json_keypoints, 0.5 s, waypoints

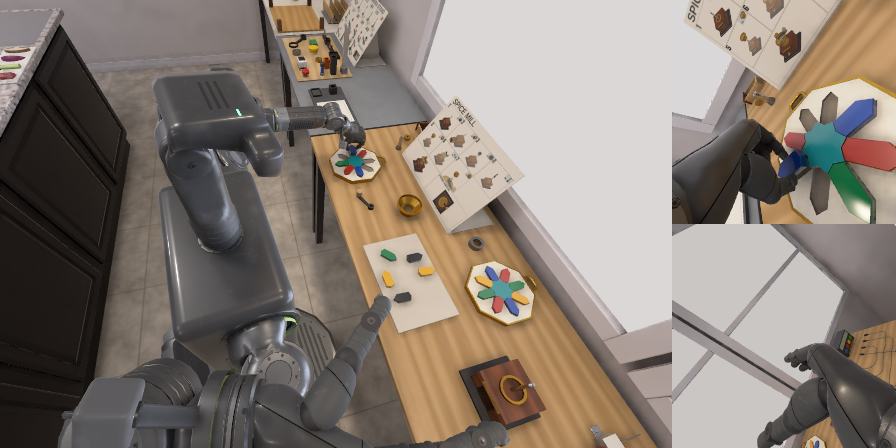R 142 -295 1437, 97 26 3, 26 -97 -2, 96, tips 15 -12 123, 21 106 124, 4 106 125, -13 107 122, -28 104 102. L 522 548 866, 5 29 -96, -99 15 0, 11, tips 15 -29 124, 15 -65 125, 7 -45 62, -10 -43 56, -22 -42 51. Base. Camera 41 -303 1695, 27 51 -82, 92 -38 6
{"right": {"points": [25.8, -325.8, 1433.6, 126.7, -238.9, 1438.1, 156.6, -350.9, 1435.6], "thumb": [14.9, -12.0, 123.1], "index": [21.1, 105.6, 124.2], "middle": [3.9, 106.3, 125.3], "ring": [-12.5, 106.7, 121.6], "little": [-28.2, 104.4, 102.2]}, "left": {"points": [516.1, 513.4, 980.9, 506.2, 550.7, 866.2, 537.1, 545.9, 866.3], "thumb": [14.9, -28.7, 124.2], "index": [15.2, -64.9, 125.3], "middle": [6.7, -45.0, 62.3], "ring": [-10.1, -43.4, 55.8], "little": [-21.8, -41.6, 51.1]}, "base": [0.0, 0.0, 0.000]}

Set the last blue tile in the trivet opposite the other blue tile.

{"right": {"points": [25.7, -325.8, 1433.6, 126.6, -238.9, 1438.2, 156.6, -350.9, 1435.6]}, "left": {"points": [515.5, 512.4, 968.5, 511.1, 548.8, 853.8, 530.9, 545.8, 853.8], "thumb": [15.7, -41.6, 121.0], "index": [17.0, -52.7, 121.7], "middle": [6.7, -45.0, 62.2], "ring": [-10.2, -43.7, 55.6], "little": [-21.0, -40.7, 51.7]}, "base": [0.1, 0.1, 0.000]}
